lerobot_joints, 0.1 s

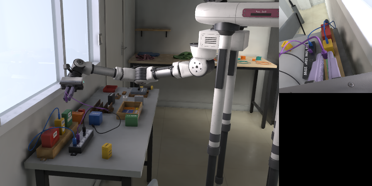R joints 10 72 -65 65 114 -75 -62, 784 386 1001, -29 80 -53, 94 33 -2, 11. Torso joints 667. Base. Camera -95 1400 1400, 42 -86 -27, -90 -44 1
{"j1.pos": 10.3, "j2.pos": 71.8, "j3.pos": -64.7, "j4.pos": 65.1, "j5.pos": 113.6, "j6.pos": -75.4, "j7.pos": -62.0, "grip.pos": 10, "t1.pos": 667.2, "forward.pos": 0.0, "left.pos": 0.0, "turn_left.pos": 0.0}

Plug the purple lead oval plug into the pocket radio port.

{"j1.pos": 10.3, "j2.pos": 71.2, "j3.pos": -64.5, "j4.pos": 65.0, "j5.pos": 113.6, "j6.pos": -75.3, "j7.pos": -62.5, "grip.pos": 0, "t1.pos": 667.2, "forward.pos": 0.0, "left.pos": -0.2, "turn_left.pos": 0.0}
